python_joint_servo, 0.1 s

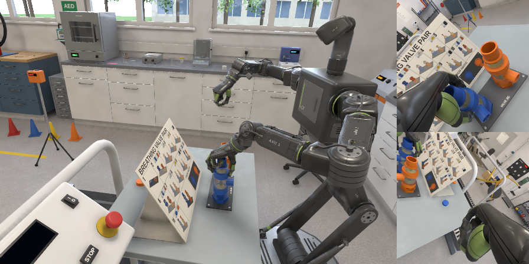R joints 83 77 -73 127 -102 66 -153, 422 -258 249, 1 -1 -100, 90 43 1, 0, tips 18 40 104, 20 54 107, 7 46 60, -10 44 54, -23 43 49. L joints 76 56 -84 113 64 -56 29, 481 169 143, -2 2 -100, -84 55 2, 50, tips 15 -15 124, 24 -80 125, 6 -80 125, -10 -41 57, -21 -40 53. Torso joints 462. Base. Camera 648 983 692, -8 -90 -43, -100 8 3
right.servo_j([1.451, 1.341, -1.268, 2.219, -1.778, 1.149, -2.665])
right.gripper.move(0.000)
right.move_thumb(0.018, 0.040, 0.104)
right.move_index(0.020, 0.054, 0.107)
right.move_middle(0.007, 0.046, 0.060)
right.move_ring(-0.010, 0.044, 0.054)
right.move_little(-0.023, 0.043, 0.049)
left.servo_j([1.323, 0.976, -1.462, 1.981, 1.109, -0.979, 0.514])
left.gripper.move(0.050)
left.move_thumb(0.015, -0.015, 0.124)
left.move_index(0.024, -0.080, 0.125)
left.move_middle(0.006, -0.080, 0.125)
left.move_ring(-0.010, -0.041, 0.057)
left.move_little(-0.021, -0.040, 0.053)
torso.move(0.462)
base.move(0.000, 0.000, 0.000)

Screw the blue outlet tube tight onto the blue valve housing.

right.move_thumb(0.019, 0.043, 0.101)
right.move_index(0.021, 0.050, 0.104)
right.move_middle(0.007, 0.044, 0.066)
right.move_ring(-0.010, 0.042, 0.058)
right.move_little(-0.021, 0.041, 0.053)
left.servo_j([1.328, 0.976, -1.456, 1.858, 1.450, -0.896, -0.053])
left.gripper.move(0.035)
left.move_thumb(0.016, -0.036, 0.121)
left.move_index(0.023, -0.070, 0.124)
left.move_middle(0.006, -0.070, 0.123)
left.move_ring(-0.010, -0.042, 0.056)
left.move_little(-0.021, -0.041, 0.051)
